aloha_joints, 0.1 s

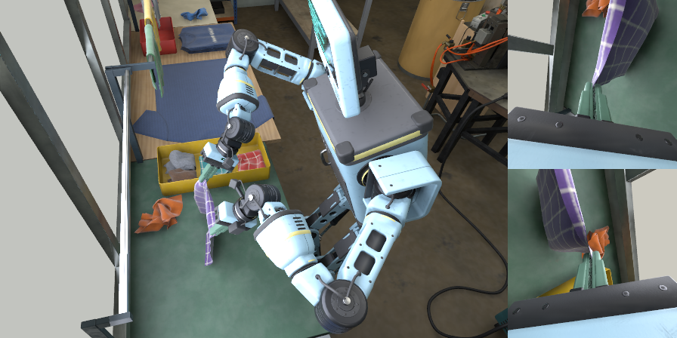R joints 136 19 -114 112 63 -60 9, 535 -16 230, 61 17 -77, 78 4 63, 2. L joints 103 51 -77 127 53 -80 -15, 522 186 227, 63 -11 -77, -78 -4 -63, 2. Torso joints 443. Base. Camera 522 714 1086, -14 -65 -75, -98 19 2
[1.794, 0.896, -1.347, 2.210, 0.917, -1.404, -0.263, 0.02, 2.373, 0.338, -1.988, 1.955, 1.093, -1.048, 0.156, 0.02, 0.443, 0.000, 0.000, 0.000]

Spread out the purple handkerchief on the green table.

[1.765, 0.911, -1.369, 2.263, 0.911, -1.419, -0.222, 0.04, 2.348, 0.333, -1.995, 2.008, 1.073, -1.075, 0.215, 0.05, 0.444, 0.000, 0.000, 0.000]
